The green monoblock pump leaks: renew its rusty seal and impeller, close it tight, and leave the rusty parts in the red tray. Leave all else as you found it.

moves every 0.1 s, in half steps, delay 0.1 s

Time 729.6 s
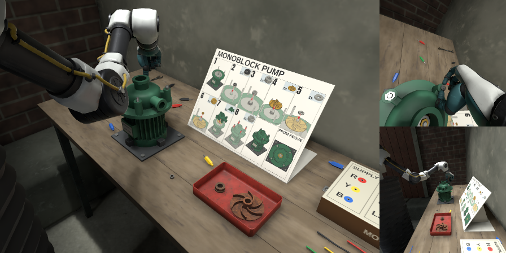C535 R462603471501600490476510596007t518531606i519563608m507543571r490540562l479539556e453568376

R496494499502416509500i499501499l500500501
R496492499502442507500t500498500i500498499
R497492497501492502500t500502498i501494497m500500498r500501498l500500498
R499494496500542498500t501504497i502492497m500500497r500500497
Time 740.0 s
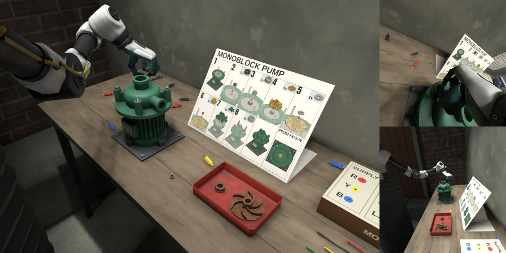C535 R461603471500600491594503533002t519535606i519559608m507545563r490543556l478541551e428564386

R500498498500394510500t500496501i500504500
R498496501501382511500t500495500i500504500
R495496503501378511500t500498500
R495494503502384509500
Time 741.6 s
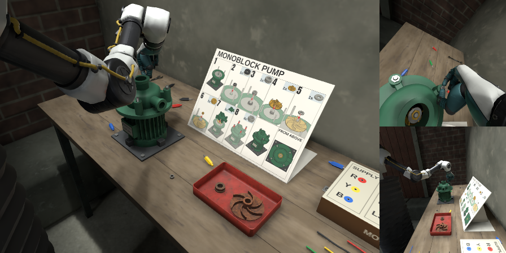C535 R461603471500600491464509593001t518535605i518560607m507544570r490540563l479539556e455566377

R500498494500612490500m500500497r500501498
R500498494500614490500t500505498i501492496r500501498l500501498
R500498494501618488500i502491496m500501498r500501498
R500498494499620487500t500506497i502491495m500501498r500501498l500501498
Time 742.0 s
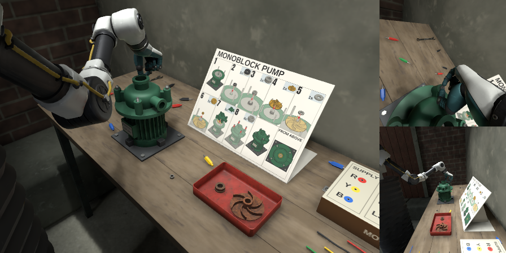C535 R461603471499600491542508590001t518535606i518560608m507544566r490541560l479540554e441572376

R498498493499604489500i502491495m500501498r500501498
R498498493500582492500
R500496494500536494500t500503499i500496498
R500496494498484500500t500500501i500501500m500500501r500500501l500500501
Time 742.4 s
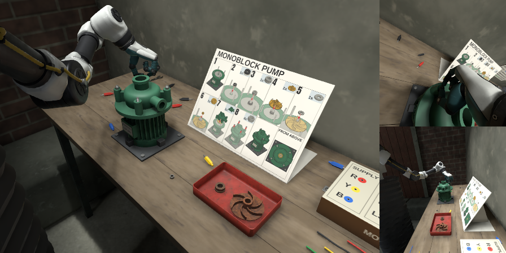C535 R461603471499600492593504537002t518535606i519559608m507545564r490542558l478541552e429565385

R501498496499436504500t500498501i500503500
R500498498500402508500t500496500i500505500
R500498500501384511500t500496500
R498494501501378511500
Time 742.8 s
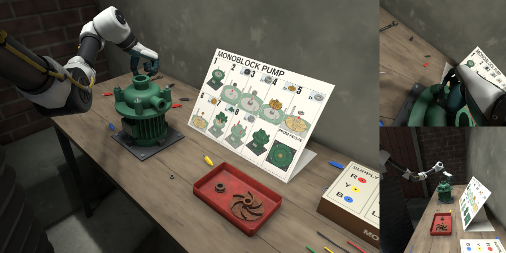C535 R462604470500600491574506567005t518533606i519562607m507545565r490542559l478541553e434570380

R497494503501382511500i499501500m500499504r500500502l501498503
R495494503501386511500m500499505
R496494501501392511500t500505500i500496500m500499508r500498507l501498506
R496494501501398511500t499505500l500499504
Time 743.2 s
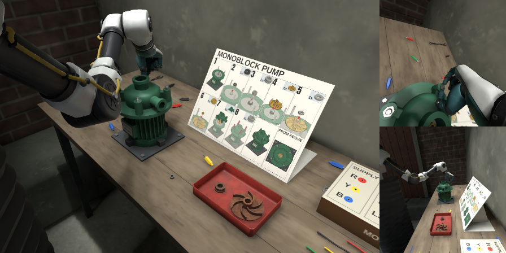C535 R462604471501600490497510599008t518531606i518564607m507544568r490542560l479540555e450570375

R496494501501404511500i500496500
R496494499502416509500i500502500
R497492497502436507500t500499499i500498499
R498492500501482502500t501503497i501495497m500500497r500500498l500501498
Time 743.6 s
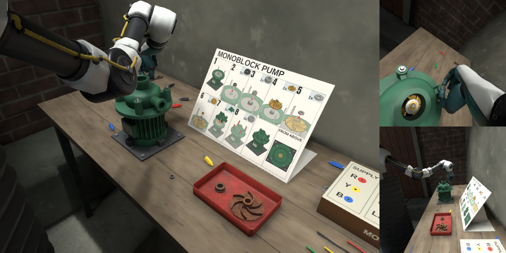C535 R461604471501600491434508575002t517535606i518561608m507543574r490540566l479539559e456559383

R499494498500532498500t501507496i502490496r500500497l501500497
R500498494499568496500m500500497r500500497l501501497
R500498494501586494500t501508497m500500497r500500497l501501497
R500498494500596492500m500500497r500500497
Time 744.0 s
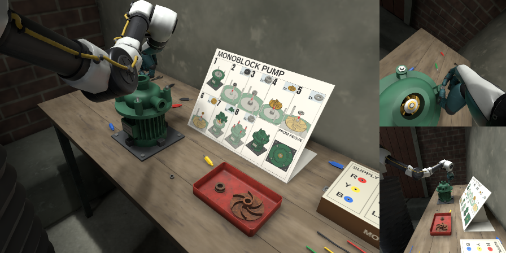C535 R461603472500600491444508583001t518535606i519559607m507544571r490540563l479539557e457562381

R500498494500604490500m500500497r500500497l500500498
R500500494500608490500i501491496m500500497r500500497l500500498
R500498494500614490500m500500497l500500498
R500498494499618489500m500500497r500501498l500501498
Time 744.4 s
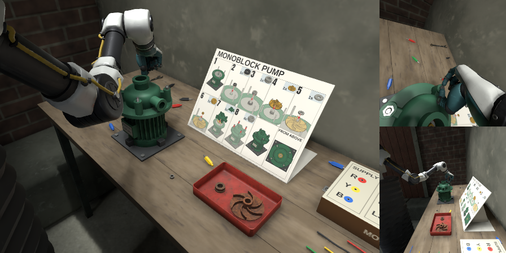C535 R462603471500600491514508599001t518536606i519560607m507544567r491540560l479540554e447572374

R500498494499620487500
R498498493499614487500m500501498r499501498l500501499
R498498493500592490500
R500498494500558494500t500505497i501494497r500501499
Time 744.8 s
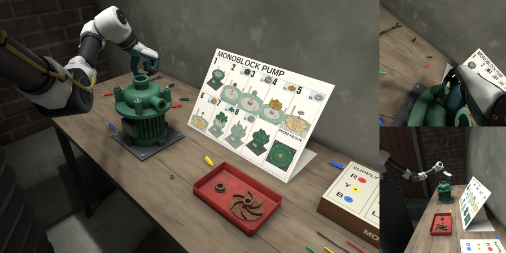C535 R461603471499600491583505555001t519535606i519559607m507544564r490541558l479541552e432568382

R500498494499504498500t500501499i500499499m500499501r501500501
R501498496500454502500t500499500i500502500
R501498496500414508500t500496500i500504500
R500496498500390510500t500496501
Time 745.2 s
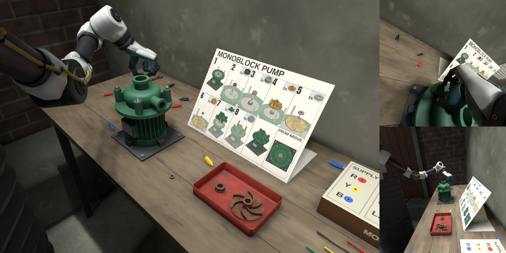C535 R462603470500600491588504547002t519535606i519559607m507544564r491541558l479541552e430567383

R500496502501380511500t500497500i500503500
R497494503501382511500i499501500m500500502r500500502l500499501
R495494503501384511500t499499500i499501500m500500504
R496494501503388511500t499505501i500496501m499500510r499499508l500498508
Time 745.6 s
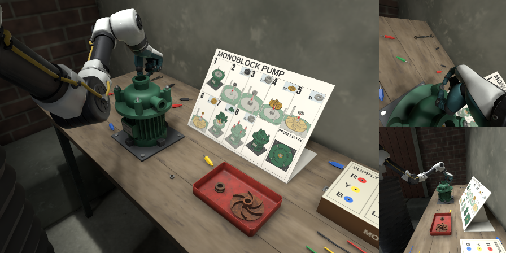C535 R462604471500600490526510596007t519531606i518563607m507543565r491541558l479541552e444572375

R496494501503394511500
R496494499501400511500t499504500i500496501r499500505
R496494499502412509500i500501500
R496494499502424509500t500500498i501496498m500500499l501500500
